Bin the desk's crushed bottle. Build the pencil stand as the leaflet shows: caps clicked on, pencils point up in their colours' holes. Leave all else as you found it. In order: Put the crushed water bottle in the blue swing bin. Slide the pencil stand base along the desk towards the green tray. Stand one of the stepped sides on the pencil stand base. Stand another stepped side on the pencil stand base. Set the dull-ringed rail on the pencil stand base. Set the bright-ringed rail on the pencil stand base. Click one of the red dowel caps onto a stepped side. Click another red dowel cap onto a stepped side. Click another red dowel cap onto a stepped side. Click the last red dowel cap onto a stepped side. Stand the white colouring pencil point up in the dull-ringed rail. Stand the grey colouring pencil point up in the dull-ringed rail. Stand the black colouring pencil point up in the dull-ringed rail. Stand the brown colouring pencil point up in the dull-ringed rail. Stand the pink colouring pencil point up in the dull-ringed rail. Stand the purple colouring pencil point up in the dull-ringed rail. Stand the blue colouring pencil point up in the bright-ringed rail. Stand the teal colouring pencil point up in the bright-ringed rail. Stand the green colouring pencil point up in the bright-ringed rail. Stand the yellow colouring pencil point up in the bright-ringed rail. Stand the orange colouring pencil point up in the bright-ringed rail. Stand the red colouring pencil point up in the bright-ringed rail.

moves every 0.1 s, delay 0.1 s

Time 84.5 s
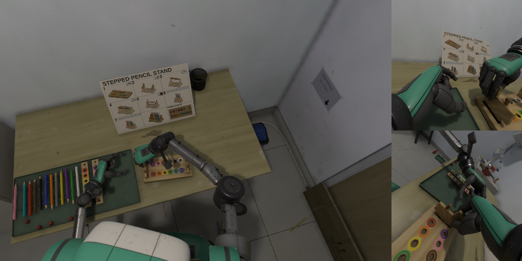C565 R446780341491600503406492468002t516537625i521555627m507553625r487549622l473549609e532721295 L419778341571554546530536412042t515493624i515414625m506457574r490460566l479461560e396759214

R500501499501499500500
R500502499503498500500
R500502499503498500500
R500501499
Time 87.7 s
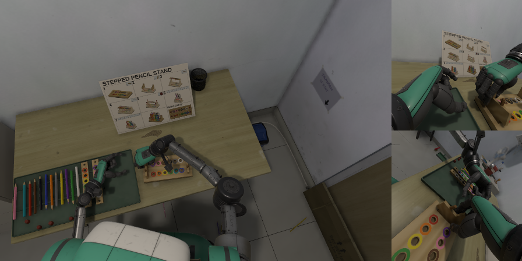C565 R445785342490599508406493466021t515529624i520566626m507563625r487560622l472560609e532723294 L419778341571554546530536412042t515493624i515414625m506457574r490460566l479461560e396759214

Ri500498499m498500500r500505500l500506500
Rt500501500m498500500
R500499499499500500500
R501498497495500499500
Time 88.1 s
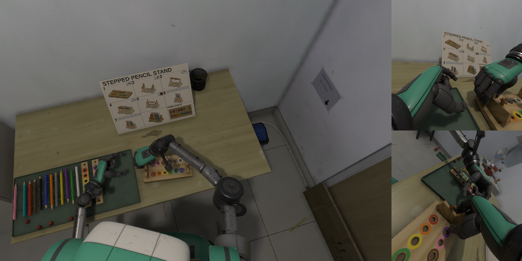C565 R445785342490599507406493466023t515528624i520566625m504565625r487566622l472568609e532723295 L419778341571554546530536412042t515493624i515414625m506457574r490460566l479461560e396759214

R501496494491500499500
R502496493488501498500
R502496493488501498500
R501497495491500499500
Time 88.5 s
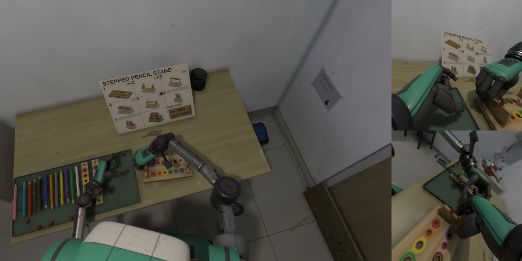C565 R446783339492599492406490468023t515528624i520566625m504565625r487566622l472568609e528722295 L419778341571554546530536412042t515493624i515414625m506457574r490460566l479461560e396759214

R501498496495500499500
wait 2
Ri501499500
Rt500505500i501496500m500495500r500495500l500494500
hold
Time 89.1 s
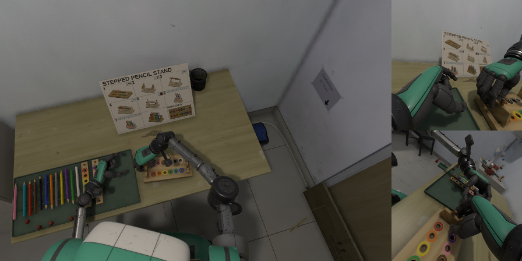C565 R446783337493599488406489469022t515528624i521566625m504565625r487566622l472568609e527722295 L419778341571554546530536412042t515493624i515414625m506457574r490460566l479461560e396759214

R500500500t500505500i500496500m500495500r500495500l500494500
Rt500505500i500496500m500495500r500495500l500494500
Rt500504500i500496500m500495500r500495500l500494500
Rt500505500i500496500m500494500r500495500l501494500
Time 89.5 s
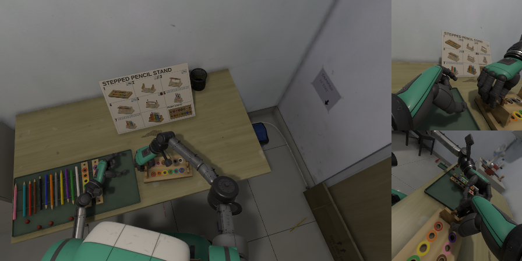C565 R446783338493599488406489469012t515534624i521561625m504559626r487560622l472561610e527722295 L419778341571554546530536412042t515493624i515414625m506457574r490460566l479461560e396759214

Rt500505500i500496500m500494500r500495500l501494500
Rt500501500i499500500m500499500r500495500l500497500
Rt502518493i499492497m500495497
Rt504534482i499483492m501491494
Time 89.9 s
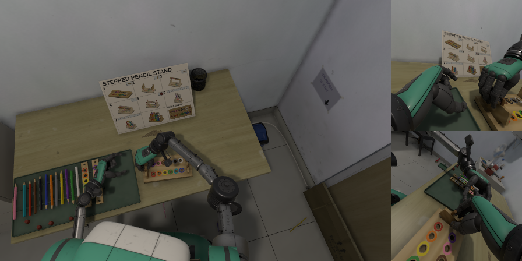C565 R446782337493599488406489469006t515536625i521559626m504555626r487553622l472553610e527722295 L419778341571554546530536412042t515493624i515414625m506457574r490460566l479461560e396759214

Rt506544472i499476488m501487492r501493497
Rt506542473
Ri498475488m500485492r502491496l500499500
hold
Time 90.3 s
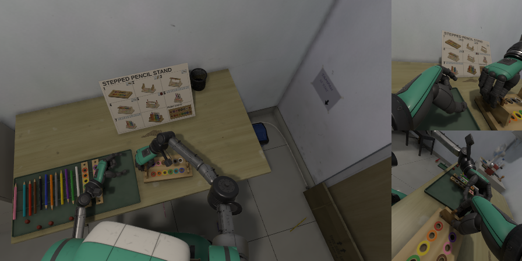C565 R447783338493599488406489468002t516540623i520558625m504556625r487553622l472554610e527722295 L419778341571554546530536412042t515493624i515414625m506457574r490460566l479461560e396759214

hold
hold
R500502500
R500505500
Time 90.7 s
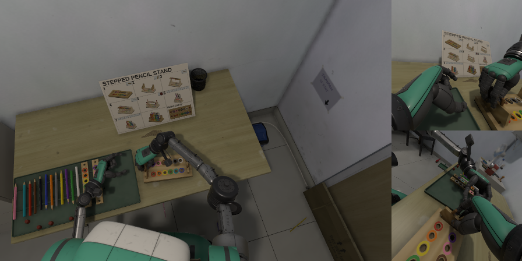C565 R446783338493599487406489468001t516540623i521558625m500555625r488552622l472553610e527722295 L419778341571554546530536412042t515493624i515414625m506457574r490460566l479461560e396759214

R500508500t504540474
R500510500
R501513500
R501516500t506541473m504487493r501494497
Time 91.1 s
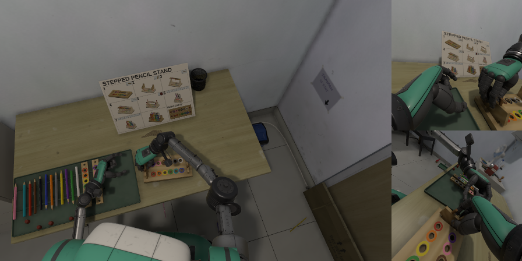C565 R446783338492599488406489468001t517540623i521558625m501554625r488552622l472553610e526722295 L419778341571554546529537412042t515493624i515414625m506457574r490460566l479461560e396759214

R501518500
R501520499
hold
hold
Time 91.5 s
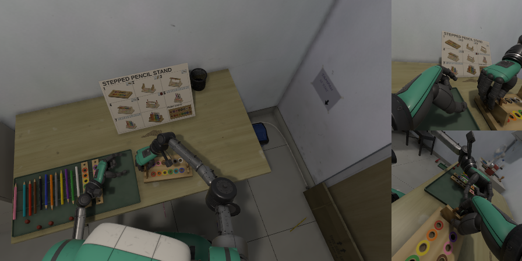C565 R446785338492599488406488468000t520541623i521558625m501555625r488552622l472553610e525723295 L419778341571554546530536412042t515493624i515414625m506457574r490460566l479461560e396759214

hold
R502517497504500503500
R503519496509499507500
R503518497508499506500
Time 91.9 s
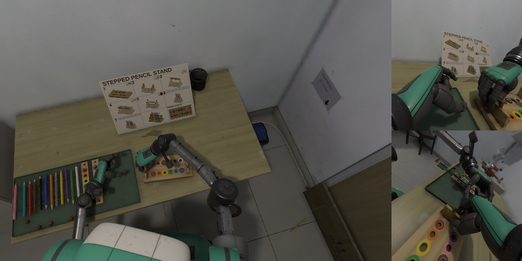C565 R447786337489599492407487466000t520541623i521558625m501555625r488552622l472553610e527724294 L419778341571554546530536412042t515493624i515414625m506457574r490460566l479461560e396759214

R502517498
R500518499
hold
hold
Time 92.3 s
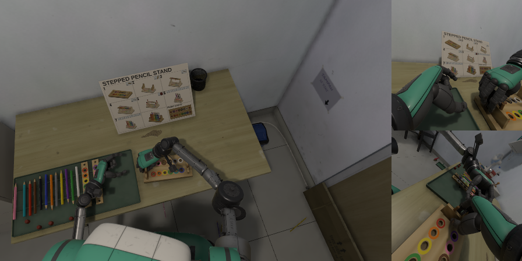C565 R447787338484599498408484465000t521542622i521559625m501555625r488552622l472553610e531727293 L419778341571554546529537412042t515493624i515414625m506457574r490460566l479461560e396759214

hold
R501509499499500501500 L500474502
R502503500499500503500t500531483i499481492m503490495r501496498 L499450502
R501501500499500503500t500511496i500493498m501497499r500498499 L499456501
R501500499t500499500i500500499m499500500r500501500l500501500 L500477500
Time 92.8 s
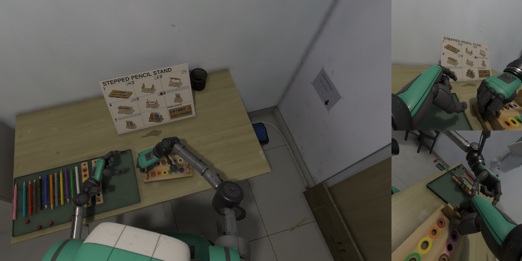C565 R447787338481598497409482464000t521542622i521559626m502555625r488553622l472553610e532727292 L418765341571554546530537412042t515493624i515414625m506457574r490460566l479461560e394759214

R500500499t500499500i499501500m499501500r500501500l500502500
R500499499t500499499i500501499m499502499r500502500l500503500e502497502
Rt500498499i500502500m500502499r500502500l500503500
R500496500t499494500i500505500m500507500r500506500l500507500
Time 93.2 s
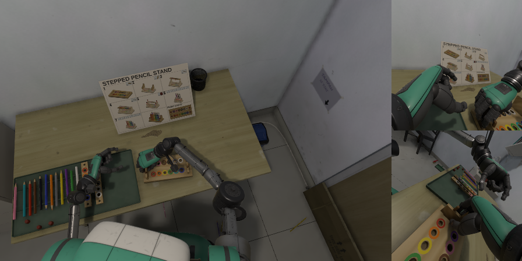C565 R447787337481598496409481464005t521539623i521561625m501557625r488554622l472555610e533727292 L418762341571554546530536412042t515493624i515414625m506457574r490460566l479461560e394759215

R500486500t496488501i500509500m500509500r500511500l500511500
R500475500t495490502i500505500m502507501
R501464500i500501500l500508500
R501458500t497498501i500498500r500503500
